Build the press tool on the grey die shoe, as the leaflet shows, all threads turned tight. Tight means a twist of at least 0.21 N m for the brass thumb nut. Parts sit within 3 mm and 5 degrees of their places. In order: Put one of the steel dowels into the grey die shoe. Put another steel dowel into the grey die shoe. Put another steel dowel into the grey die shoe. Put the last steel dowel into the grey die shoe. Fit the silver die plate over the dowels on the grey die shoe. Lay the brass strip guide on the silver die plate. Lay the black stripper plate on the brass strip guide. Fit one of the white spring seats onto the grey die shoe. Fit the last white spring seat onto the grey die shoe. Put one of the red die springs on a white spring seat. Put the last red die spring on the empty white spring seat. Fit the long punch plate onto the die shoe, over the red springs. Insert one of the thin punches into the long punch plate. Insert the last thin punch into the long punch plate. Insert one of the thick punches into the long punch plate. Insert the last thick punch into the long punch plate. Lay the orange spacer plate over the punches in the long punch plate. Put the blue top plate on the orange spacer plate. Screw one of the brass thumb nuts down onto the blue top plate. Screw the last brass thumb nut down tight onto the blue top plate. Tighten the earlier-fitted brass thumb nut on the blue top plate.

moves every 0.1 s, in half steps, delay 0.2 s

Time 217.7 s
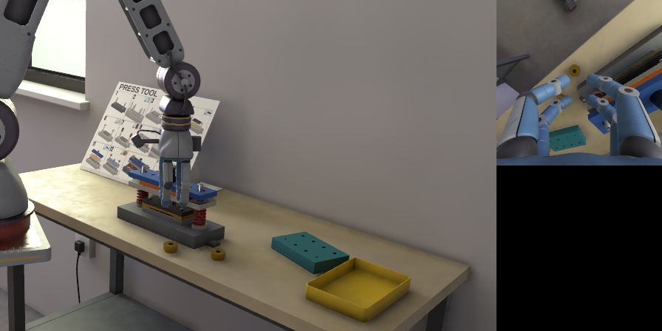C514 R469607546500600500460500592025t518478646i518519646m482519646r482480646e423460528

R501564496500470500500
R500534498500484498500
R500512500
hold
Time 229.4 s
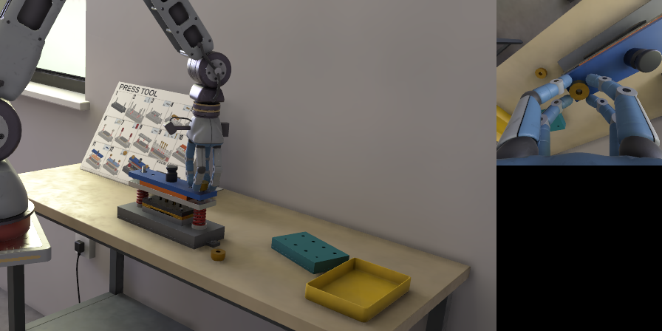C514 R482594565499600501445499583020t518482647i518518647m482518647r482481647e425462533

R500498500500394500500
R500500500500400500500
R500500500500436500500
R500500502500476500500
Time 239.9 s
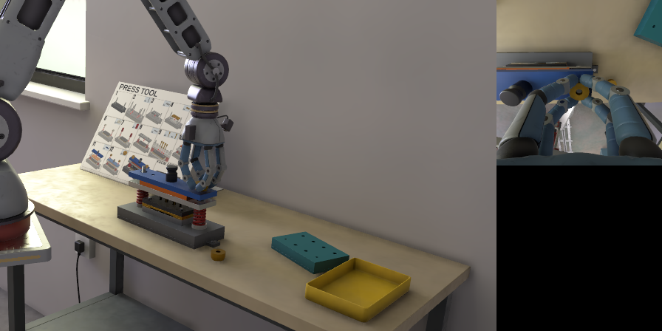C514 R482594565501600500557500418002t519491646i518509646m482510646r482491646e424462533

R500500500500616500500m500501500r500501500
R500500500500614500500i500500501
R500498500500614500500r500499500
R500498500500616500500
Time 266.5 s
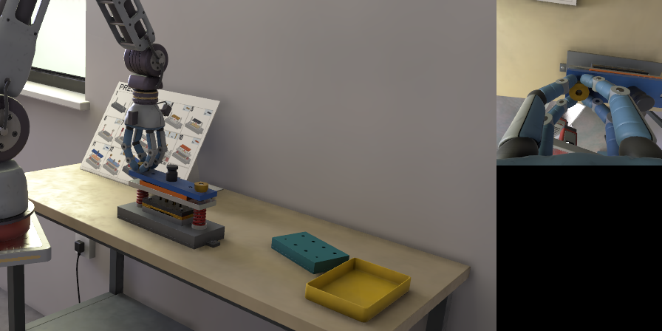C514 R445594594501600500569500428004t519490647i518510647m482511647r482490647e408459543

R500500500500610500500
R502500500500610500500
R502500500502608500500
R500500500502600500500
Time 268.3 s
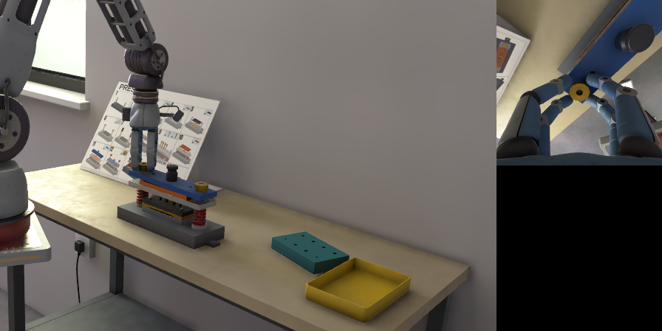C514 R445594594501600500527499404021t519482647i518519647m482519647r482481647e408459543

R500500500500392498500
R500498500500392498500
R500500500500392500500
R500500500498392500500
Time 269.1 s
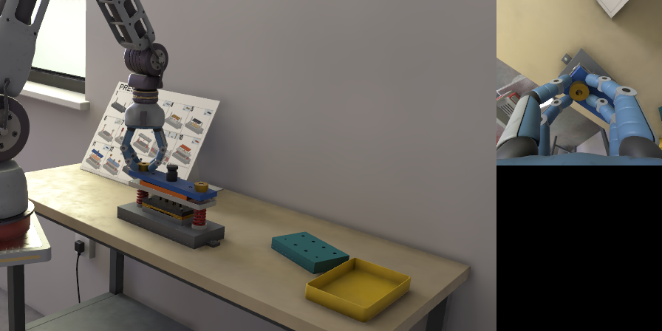C514 R445594594500600501593499537020t519482647i518518647m482518647r482481647e408459542

R500500500500392500500
R500500500500392500500
R500498500500392498500
R500498502500392498500
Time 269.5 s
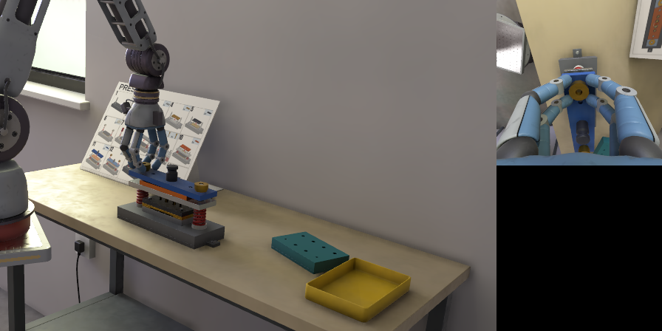C514 R445594594499600501541499591020t519482647i518518647m482518647r482481647e408459542

R500500500500392500500
R500500500498392500500
R500500500498392500500
R500500500500392500500
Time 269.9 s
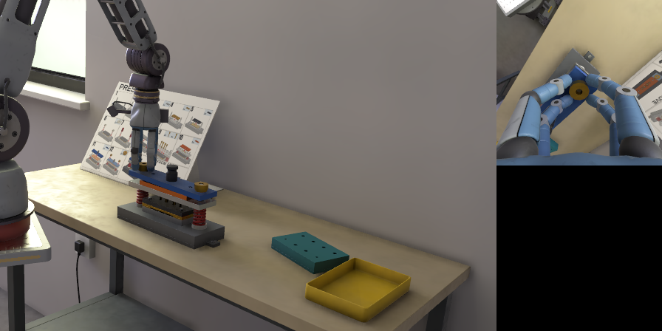C514 R445593594499600500464499593020t519482647i518518647m482518647r482481647e408459543

R500500500500392500500
R500500500500392498500
R500500500500392498500
R500500500498394500500
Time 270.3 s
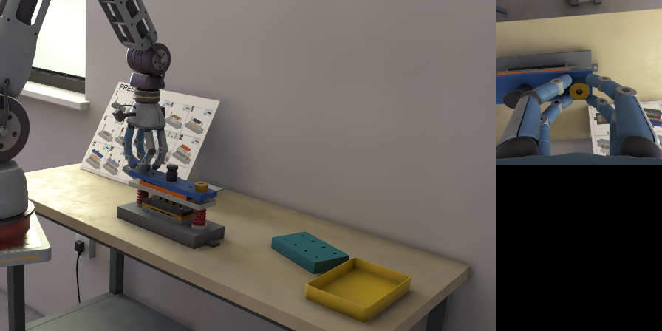C514 R445593594499600500408499540020t519482647i518518647m482518647r482481647e408459543

R500498500498394500500
R500498500500392500500
R500498500500392500500
R500500500500400498500
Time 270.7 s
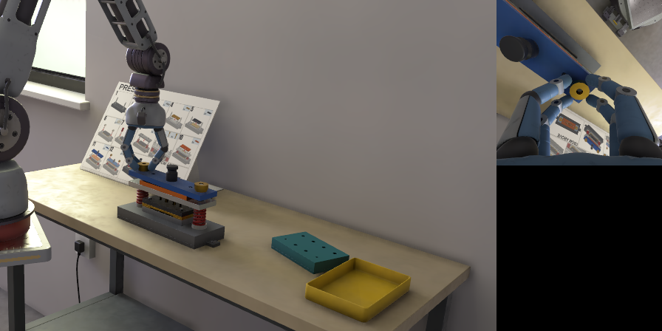C514 R445593594499600499404499473020t519482647i518518647m482518647r482481647e408459543

R500500500500436498500
R500500500500476500500
hold
R500500500500500500500
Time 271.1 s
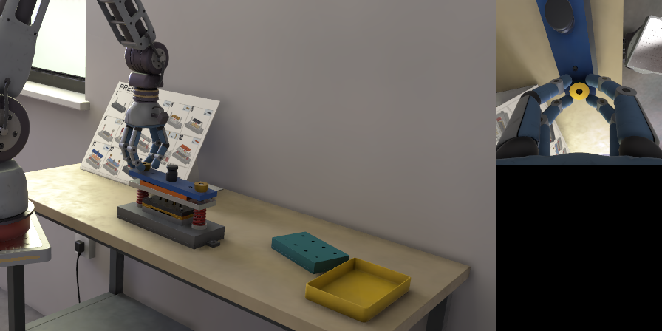C514 R445593594500600499427500432020t519482647i518518647m482518647r482481647e407459543

Rt500502500i500498500m500497500r500502500
R500502500t500505500i500495500m500494500r500505500
R500504500t500505500i500495500
Rt500505500i500495500m500495500r500505500
Rt500502499i500496499m500496499r500503499
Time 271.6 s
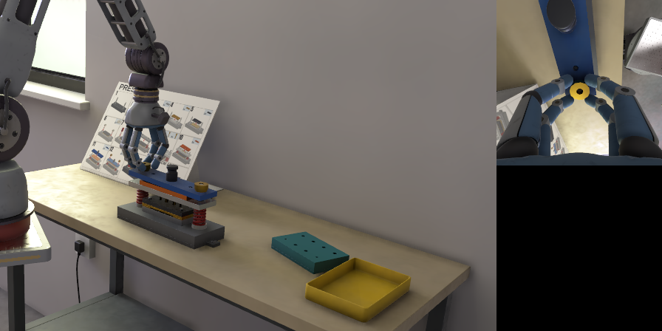C514 R445594594500600499427500432013t519486647i518514647m482514647r482485647e408459543

Rt500507497i500488495m500488495r500511496
R500500500500508500500t500511495i500483492m500482492r500516493
R500500500500546500500t500511495m500483492r500515493
R502498500500588500500i500485493m500483492r500514493
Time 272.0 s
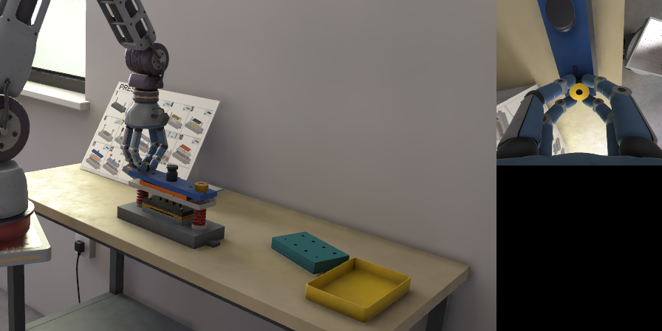C514 R445594594500600499423499436005t519489646i518510646m482511646r482490645e408459543

R502498500500610500500i500486493m500484492
R502498500502616500500r500513494
R502498500502616500500
R502498500500616500500i500485493m500483492r500514494
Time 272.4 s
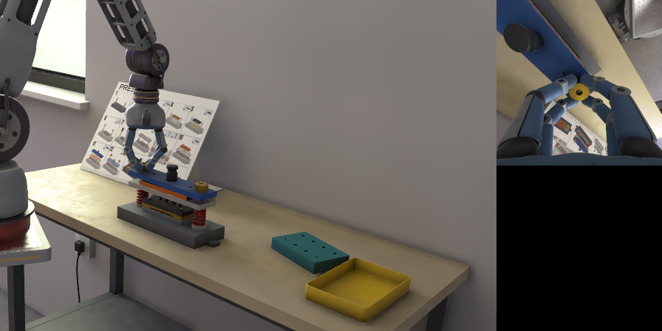C514 R445594594500600499400500499003t519490645i518509645m482511646r482490645e408459543

R502498500500616502500
R500498500502616500500
R500498500502614500500
R500496500500614500500m500485493r500512494
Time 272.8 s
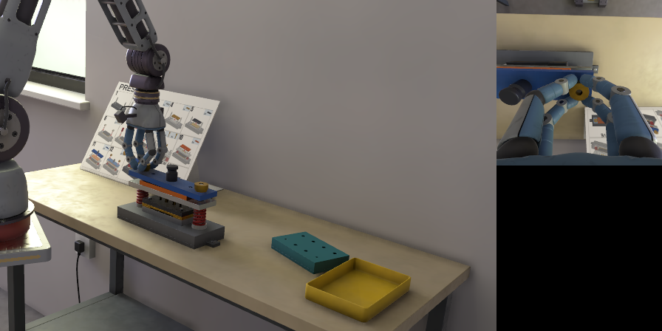C514 R445594594499600500441499580000t519492644i518507645m482508645r482492645e408459543

R502496500500616502500t499506498i500489495m500487494r500511495
R500496500500616500500t499505498i500490495m500489494r500509495
R500496500502616500500i500491495m500490495r500509496
R500496500502614500500t499504498i500492496m500491496r500507496
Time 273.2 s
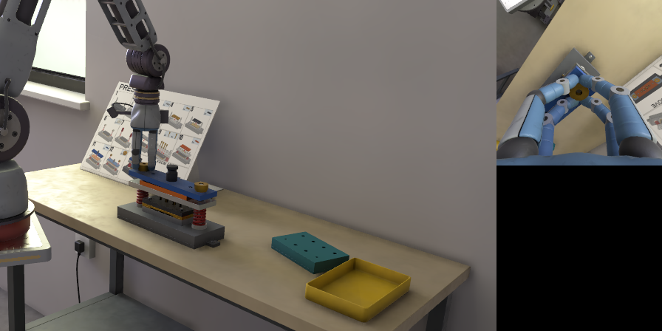C514 R445594594500600500520500598000t519492645i518507645m482508645r482492645e408459543

R500496498502614500500t499503499i500493497m500492497r500507497
R500496500500616500500r500506497
R500496500500616502500m500492496
R500498500502616502500t499503498i500494496m500493496r500506497
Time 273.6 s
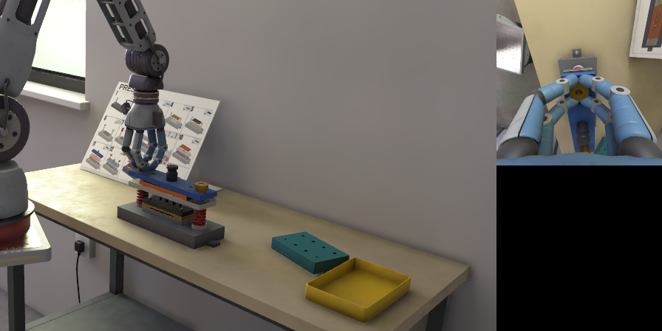C514 R445594594500600501580499560000t519491645i518508645m482508645r482491645e408459543

R500498500502616500500t499502499i500495497m500493497r500505498
R500496500500616500500m500494498
R500496500500614500500t499504498i500493497m500491496r500507497
R500498502500614500500t499505498i500491496m500490495r500509496
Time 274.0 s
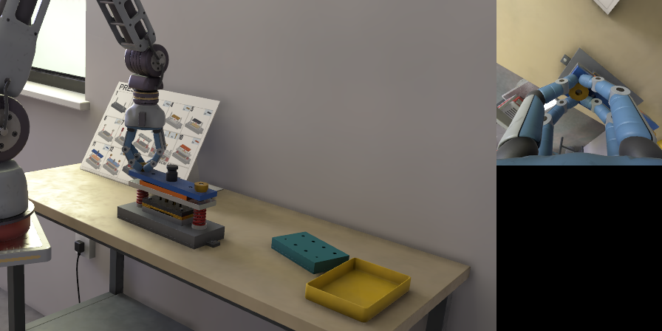C514 R445594594501600500595500470001t519491645i518508645m482509645r482491645e408459543

R500496502500616500500
R500496502502616500500i500492496r500508496
R500496500502616500500
R500496500500616500500
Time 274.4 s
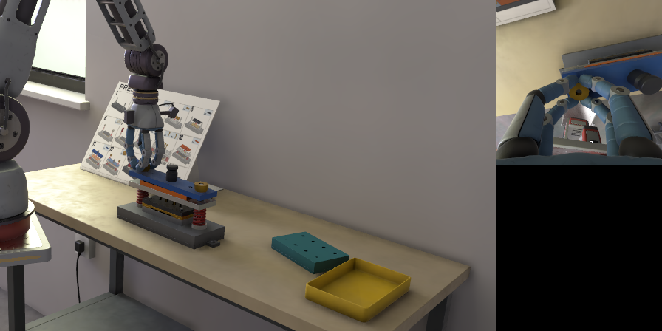C514 R445594594501600500542500409000t519492645i518508645m482508645r482491645e408459543

R502496502500616500500t499504498i500493496m500491496r500507497
R502496502500608500500
R502496502500568500500t499503498m500492496
R502496500500526500500m500491496
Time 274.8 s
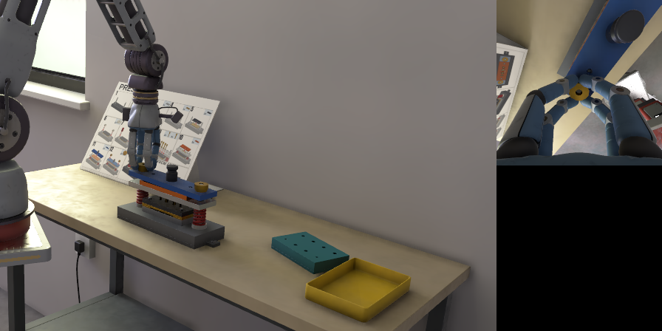C514 R445594594500600499472499404000t519492645i518508645m482509645r482491645e408459543

Rt499504498i500491496
Rt499506498i500490495m500488495r500510496
Ri500489495m500487494r500510495
Rt500502499i500494497m500492496r500506497
R502494500t499495501i500503500m500502500r500497500
Rt499491502i500510502m500509501r500491502
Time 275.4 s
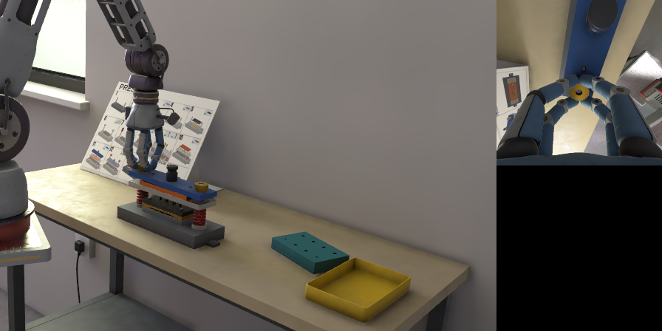C514 R445594594500600499461499408000t519492645i518508645m482508645r482492645e408459544

R502494500500492498500t499490502i500511502m500510501r500490502
R500496500500452500500t500491502i500510502m500509501r500490502
R500500500500410500500t500497501i500505501m500506501r500495501
R500502500500390500500i500501500m500502500r500499500
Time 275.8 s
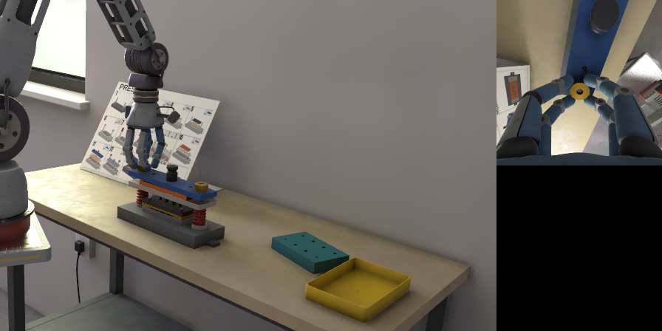C514 R445593594501600499473499404020t518482647i518518647m482518646r482483646e407459543

R500502498500386500500t500501500m500499500r500501500
R500500498500384500500i500499500
R500500500500384498500
R500500500500386498500i500499500
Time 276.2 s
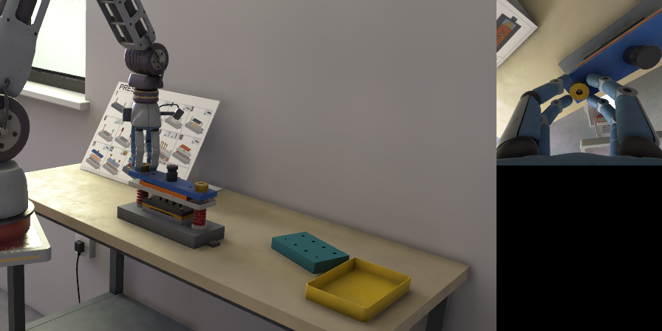C514 R445594594501600500561500421021t518481647i518519647m482519646r482481647e408459543

R500502500498386500500
R500500500498384500500
R498500500500384500500
R500500500500384500500
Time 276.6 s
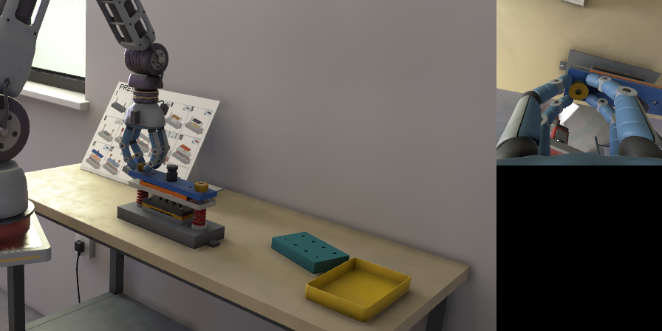C514 R445594594501600500598499482021t518481647i518518647m482518646r482482647e408459543

R500500500500386500500
R500500500500386500500
R500500500500384500500
R500500500500384498500
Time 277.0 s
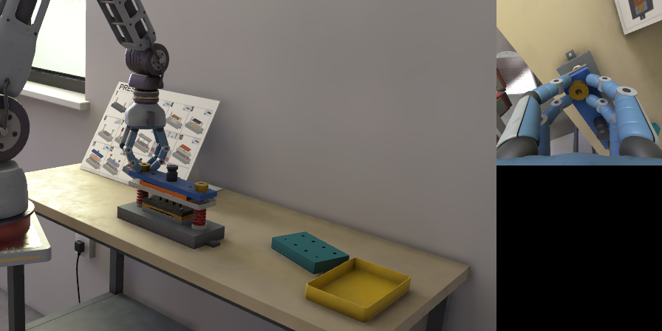C514 R445594594500600501573500569021t518481647i518518647m482518646r482482647e408459542

R500500500500384498500
R500500500498386500500
R500500500498386500500
R500500500500384500500
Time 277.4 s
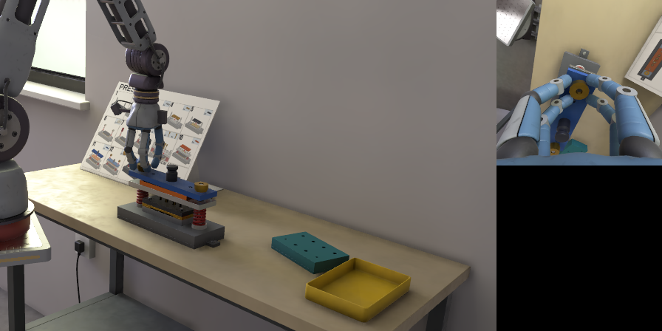C514 R445594594499600501508499600021t518481647i518518647m482518646r482482647e408459543

R500500500500384500500
R500500500500384500500
R500500500500386498500
R500500500500386498500
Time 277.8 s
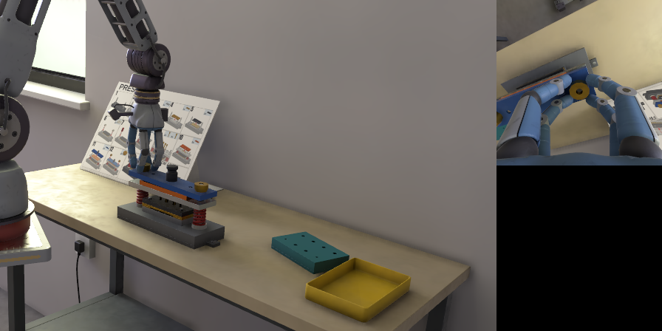C514 R445594594499600500431499572021t518481647i518518647m482518646r482482647e408459543

R500500500498384500500
R500500500498384500500
R500500500500386500500
R500500500500386498500
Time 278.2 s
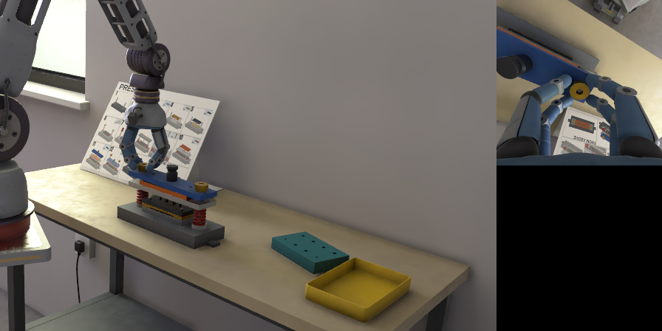C514 R445594594499600499401499487021t518481647i518518647m482518646r482482647e408459543

R500500500500392498500
R500500500500430500500
R500500500
hold
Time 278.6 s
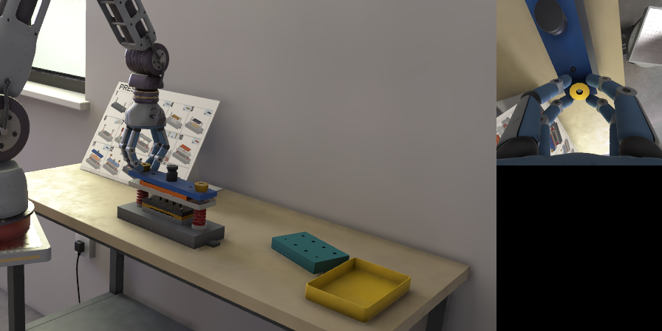C514 R445594594500600499426499433021t518481647i518518647m482518646r482482647e408459543

hold
R500502500t500505500i500496500m500497500r500504500
Rt500506500i500494500m500495500r500505500
Rt500506500r500505500
Rt500504500i500495500m500495500r500505500
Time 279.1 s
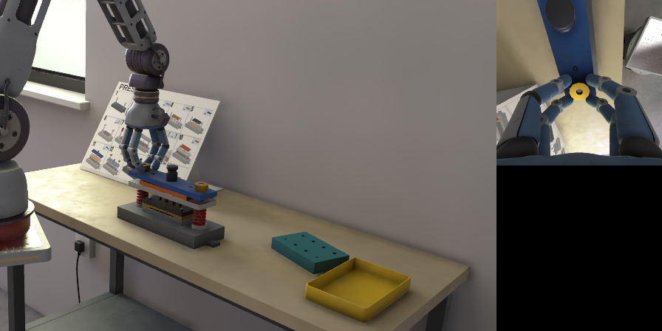C514 R445594594500600499427499432014t518485647i518516647m482516647r482484647e408459543

Rt500504499i500496499m500496499r500504499
R500500500500506500500t500507497i500490496m500492497r500509496
R500500500500546500500i500490495m500491496r500509495
R500500500500588500500i500492496m500494497r500507497
